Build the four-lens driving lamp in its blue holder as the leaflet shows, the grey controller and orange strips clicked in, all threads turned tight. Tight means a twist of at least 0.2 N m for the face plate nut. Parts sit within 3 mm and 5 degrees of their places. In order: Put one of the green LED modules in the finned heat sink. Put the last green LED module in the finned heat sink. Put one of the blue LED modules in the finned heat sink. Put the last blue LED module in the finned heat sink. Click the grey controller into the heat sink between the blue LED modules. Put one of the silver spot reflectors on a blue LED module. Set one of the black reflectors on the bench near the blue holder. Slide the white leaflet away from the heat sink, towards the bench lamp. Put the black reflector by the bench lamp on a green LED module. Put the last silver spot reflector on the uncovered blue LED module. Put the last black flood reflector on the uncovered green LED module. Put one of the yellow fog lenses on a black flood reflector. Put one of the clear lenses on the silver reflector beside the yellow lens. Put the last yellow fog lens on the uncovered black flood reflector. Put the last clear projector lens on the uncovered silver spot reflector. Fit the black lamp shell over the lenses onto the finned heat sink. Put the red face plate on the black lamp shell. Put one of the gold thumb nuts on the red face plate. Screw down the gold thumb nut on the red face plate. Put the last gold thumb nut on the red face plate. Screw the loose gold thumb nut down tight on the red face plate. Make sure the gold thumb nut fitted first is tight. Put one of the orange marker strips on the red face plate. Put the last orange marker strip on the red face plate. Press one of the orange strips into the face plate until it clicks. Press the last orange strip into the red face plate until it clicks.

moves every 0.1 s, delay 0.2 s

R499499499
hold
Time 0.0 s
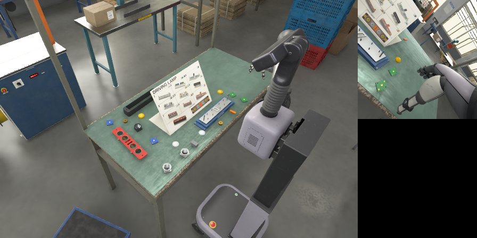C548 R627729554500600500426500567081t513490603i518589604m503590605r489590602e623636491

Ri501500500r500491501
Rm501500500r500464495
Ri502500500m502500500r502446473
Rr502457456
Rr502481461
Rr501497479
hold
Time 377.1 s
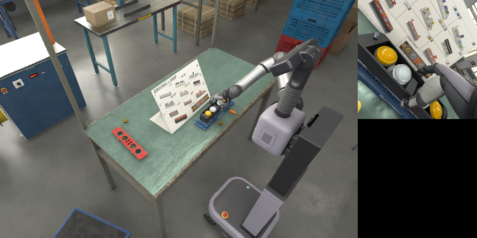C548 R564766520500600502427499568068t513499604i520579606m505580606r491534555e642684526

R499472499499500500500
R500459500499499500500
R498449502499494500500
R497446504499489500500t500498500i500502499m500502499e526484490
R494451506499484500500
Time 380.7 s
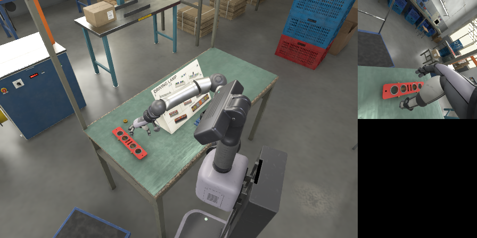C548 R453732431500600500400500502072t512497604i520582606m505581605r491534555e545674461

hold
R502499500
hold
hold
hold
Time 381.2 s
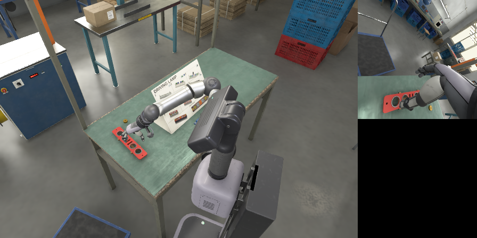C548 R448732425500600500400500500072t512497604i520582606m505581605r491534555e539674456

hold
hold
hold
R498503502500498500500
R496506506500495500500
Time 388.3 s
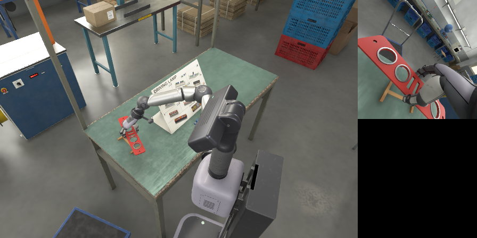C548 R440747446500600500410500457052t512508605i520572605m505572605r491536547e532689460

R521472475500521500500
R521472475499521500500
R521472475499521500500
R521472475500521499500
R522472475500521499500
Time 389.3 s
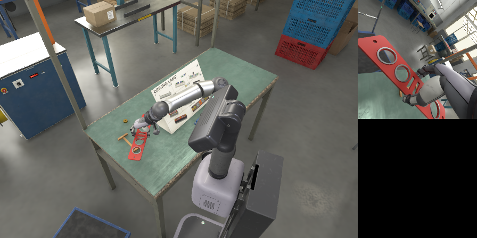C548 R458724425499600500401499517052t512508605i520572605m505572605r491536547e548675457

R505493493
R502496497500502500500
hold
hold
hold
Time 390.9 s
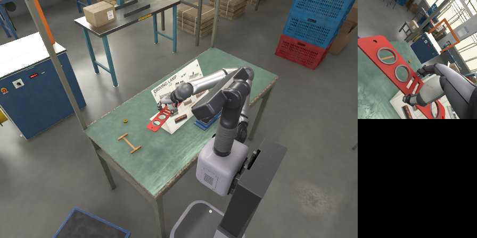C548 R490719464500600500416500554052t512508605i520572605m505572605r491536547e583670474

B509453422
B509455425
B508459432
B508464440
B507470449
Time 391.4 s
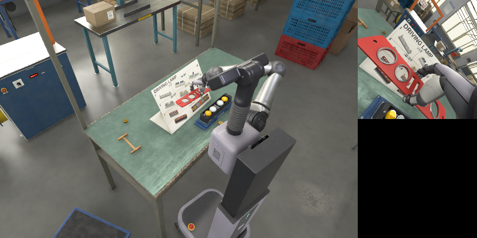C548 R532719500500600500435500576052t512508605i520572605m505572605r491536547e623670483

B505476459
B504483471
B502491484
hold
hold
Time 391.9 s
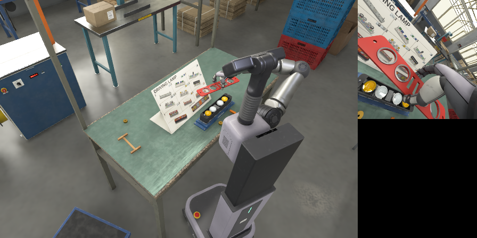C548 R562719515500600500449500586052t512508605i520572605m505572605r491536547e648670483

Rt503530494r500500499
hold
hold
hold
hold
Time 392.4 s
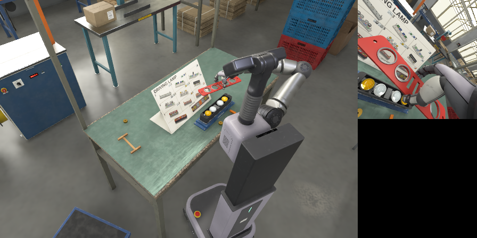C548 R563719515500600500450500586052t513508605i520572605m505572605r491536547e650670482

hold
hold
hold
R499504500500499500500
R499510500500497500500
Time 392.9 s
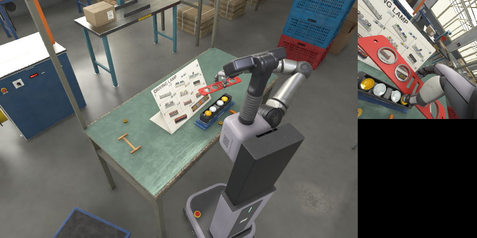C548 R563719515500600500450500586052t513508605i520572605m505572605r491536547e650670482

R499521502500494500500
R500532503500491500500
R500543505500489500500
R500550505500487500500
R500553506500486500500
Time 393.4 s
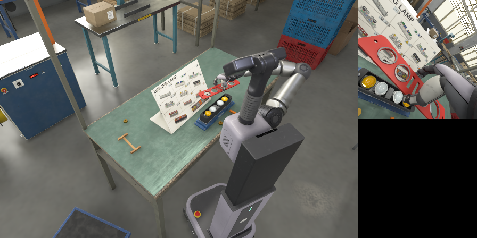C548 R563727516500600500443500582052t513508605i520572605m505572605r491536547e650673484

R500554506500486500500
R500550505501489500500e498520511
R500544503501491499500e496517511
R500532501t501530494
R500521500501497499500
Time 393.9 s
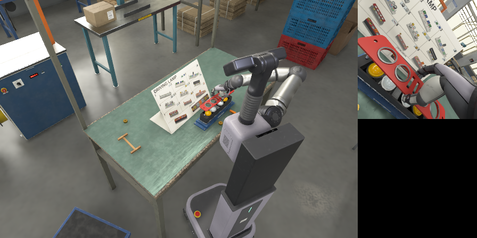C548 R563750519500600500429500570052t513508605i520572605m505572605r491536547e650681488

R499510499
R499504499
hold
hold
hold
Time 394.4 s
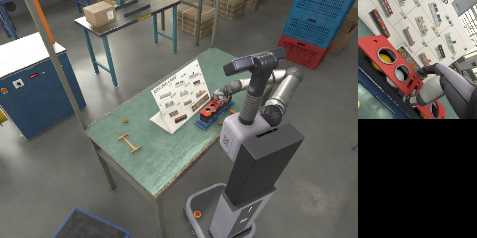C548 R563758519501600501426500567052t513508605i520572605m505572605r491536547e649684491

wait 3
R500501499
R501503499
R501505499
R501505500
hold
hold
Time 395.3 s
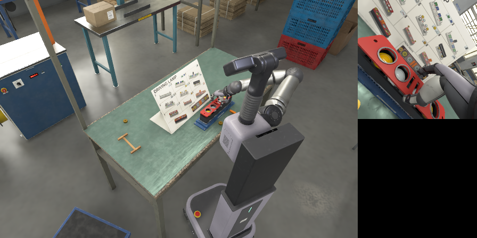C548 R564759519501600501426500567052t513508605i520572605m505572605r491536547e649685491

R499499499
hold
hold
hold
hold
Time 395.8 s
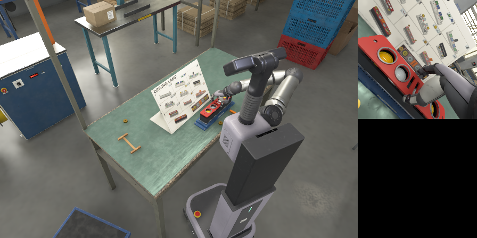C548 R564760519501600501426500567052t513508605i520572605m505572605r491536547e649685491

hold
R499502499
R499504499
R499506499500500499500
R499505499
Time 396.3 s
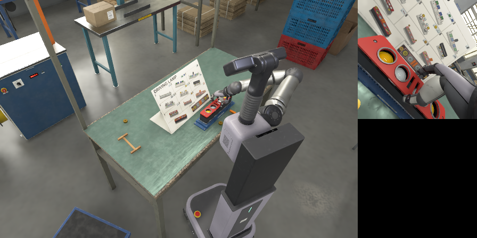C548 R564760519501600501426500567052t513508605i520572605m505572605r491536547e649686491

R499504499
R499504499
hold
hold
hold
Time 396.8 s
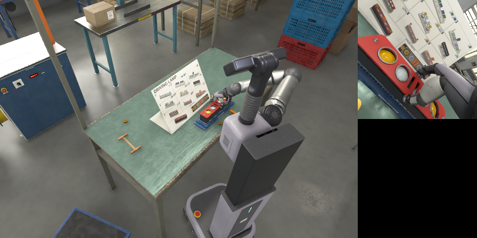C548 R564762519502600501426500567052t512508605i520572605m505572605r491536547e648686492

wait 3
R500502500
R500500500
R500499499500500500500
R500498499
hold
hold
R499500499
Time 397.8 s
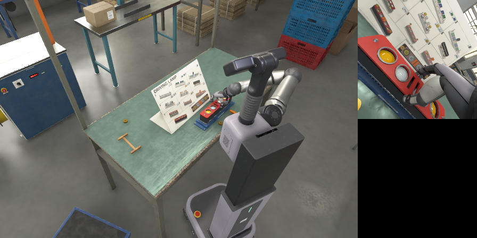C548 R564761519502600501426500567052t512508605i520572605m505572605r491536547e648686492

R499502499
R499504499
R499504500
hold
R499501499
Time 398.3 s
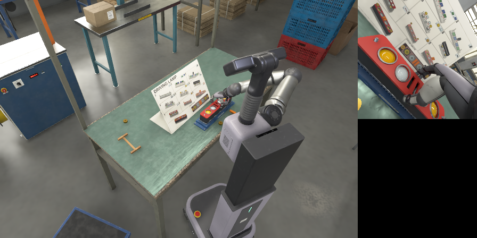C548 R564762519502600501426500567052t512508605i520572605m505572605r491536547e648686492

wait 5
Rt501515499i500493500m500492500
Rt501500500i500499500m500499500
Rt500499500i500501500m500501500
Rt500498500i500503500m500503500
R500501499t500497500i500504500m500504500
Rt500491500i500508500m500508500r500499502
Rt500493500i500505500m500505500r500498505
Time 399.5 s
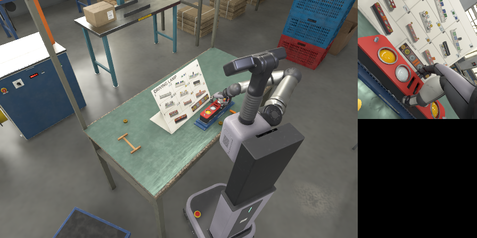C548 R564763519502600501426500567058t512505605i520575605m505575605r491536547e647686492

Rt500497500i500501500m500501500r500498506
Rr500499505
Rr500500504
hold
Rt501501500
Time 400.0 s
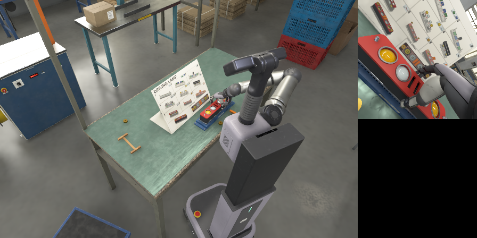C548 R564763519502600501426500567068t512498605i520579606m505579606r491534553e647687492

Rr500500501
hold
R499496500
R499490500
R499479499499498501500
R500467497499495502500
R501466495499490502500t500507500i500493500m500492500
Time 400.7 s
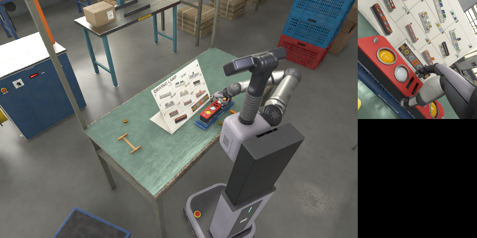C548 R564761520502600501426500567067t513500605i520579606m505579606r491534555e648686492

R501476492499484501500t500511500i500489500m500488500
R501489490499480500500t500511500i500489500m500488500
R501497491499478500500t500503500i500496500m500495500
R501499491500477500500t500503500i500496500m500497500
R501499491500477500500t500499500i500499500
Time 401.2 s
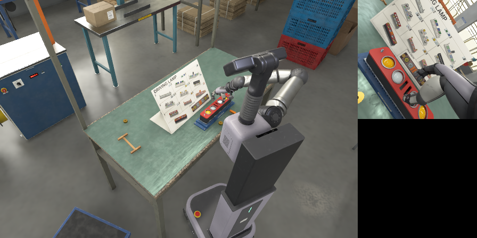C548 R564751517500600500414500551046t513510605i520568606m505567606r491534555e653683487

R501499490500477500500t500507499i500496499m500495499r500500499
R501499490500477500500t500502500i500499500m500500499r501500500
R501500490500477500500t500507499i500496499m500497499
R501500490500477500500t500499500i500501500m500502500r500500501
R501500490500477500500t500499500i500501500
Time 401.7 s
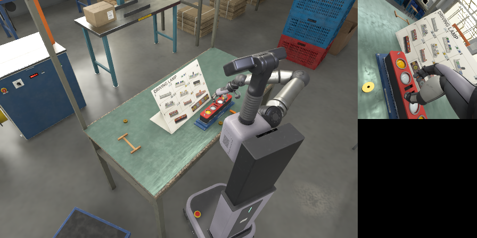C548 R565751513500600500402500520039t513513604i520565605m505564605r492534555e655686486

R502499490500477500500
R502499490500477500500
R501500491500477500500
R501500491500477500500
R501500491500477500500
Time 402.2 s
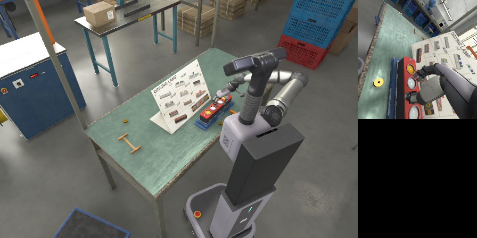C548 R566751509500600500401500486040t513513604i520566605m505566605r491534556e655688487

R501499490500477500500
R501499490500477500500
R501499490500477500500
R501500490500477500500
R502500490500477500500
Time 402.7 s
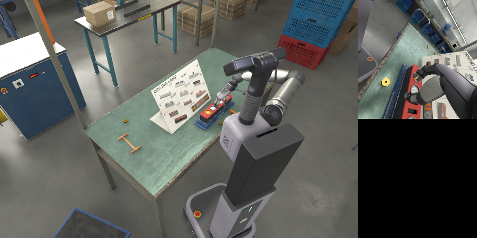C548 R567751505500600500412500453040t513513604i520566605m505566605r491534556e652688490

R502500490500478500500e490503508
R502499490500478500500
R501499490500478500500
R501499490500477500500
R501500490500477500500
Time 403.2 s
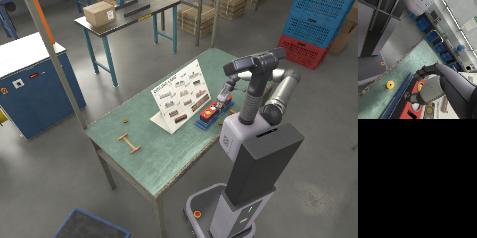C548 R568751501500600500433500426040t513513604i520566605m505566605r491534556e647688493

R501500490500477500500
R501500490500478500500
R501505491500479500500
R501514491500480500500
R501525493500484499500
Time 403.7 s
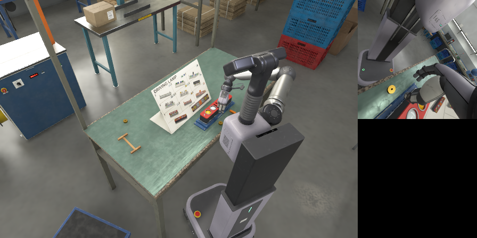C548 R569751497500600500462500408040t513513604i520566605m505566605r491534556e642687496

R501534496
R500539498500496500500
R500542499
R500537499
R500530499
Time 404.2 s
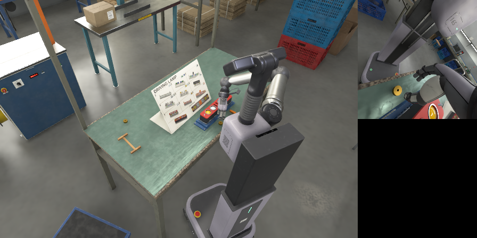C548 R569764495500600499478499402040t513513604i520566605m505566605r491534556e636690500

R499519499
hold
R499503499
hold
hold
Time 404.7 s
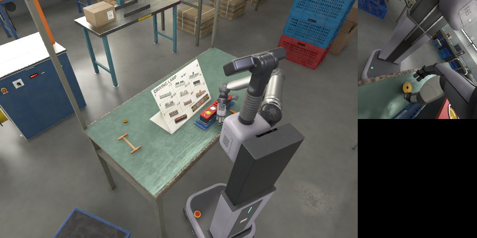C548 R569774495500600499479499402040t513513604i520566605m505566605r491534556e633694502

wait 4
R500504501
R501510501501500499500
R501514501
R501514500e498510502
R500509500500500500500e500508501
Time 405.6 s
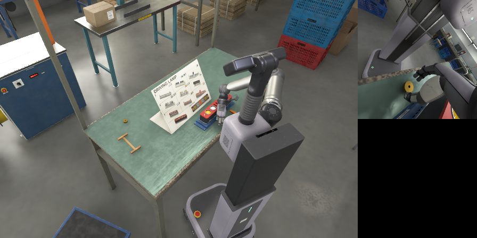C548 R569776495500600500478500402040t513513604i520566605m505566605r491534556e632694503

hold
hold
R499500499t500504500i500496500m500496500
Rt500505500i500495500
Rt500505500m500496500
Rt500504500i500495500m500496500
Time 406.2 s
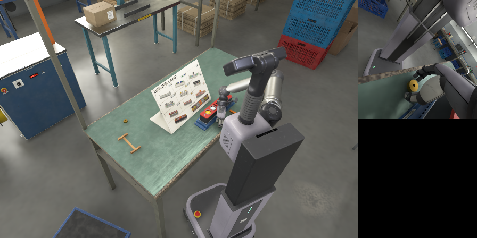C548 R570780496500600500478500402039t513514604i520565605m505565605r491534556e632697503

Rt500504500i500495500m500496500
Rt500504500m500496500
Rt500504500i500495500m500496500
Rt500502500i500495500m500496500
Rt500499500i500501500m500496500
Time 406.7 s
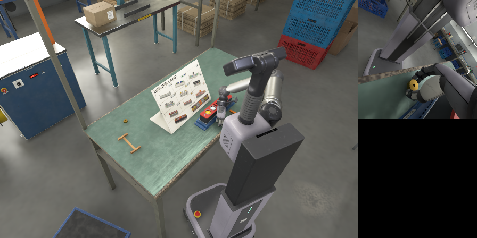C548 R570780496500600500478500402025t513520605i520557605m505558605r491534556e632697503

Rt500505499i499498499m500499500
Rt501514496i499494498m500496498r500500498
Rt501519495i499491498m500494498
Rt501516495m500494497r500500497
Rm500493497
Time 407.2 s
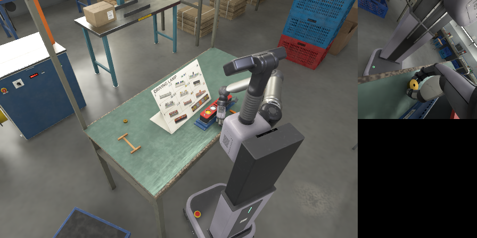C548 R570780496500600500478500402021t513522604i520555605m505556605r491534555e632697503

Rt501515496r500500498
Rr500500498
hold
Rr500500498
R499499499
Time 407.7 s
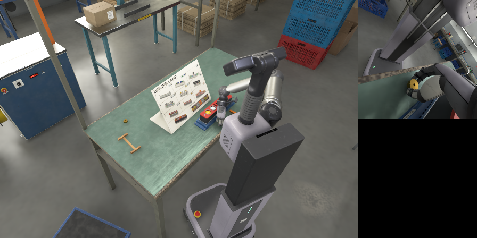C548 R570780496500600500478500402020t513523604i520555605m505555605r492534551e632697503

R499496499r500500498
R499491499
R499482499
R500474499r500501498
R500465499
R499459499
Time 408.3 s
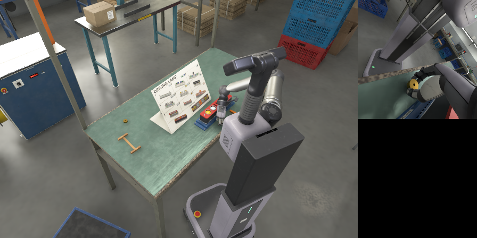C548 R569777496500600500478500402020t513523604i520555605m506555605r492534549e632696503

R499455500
R500455502500501500500r500501499
R503458510500504500500
R506464519500507500500
R510476530500510500500
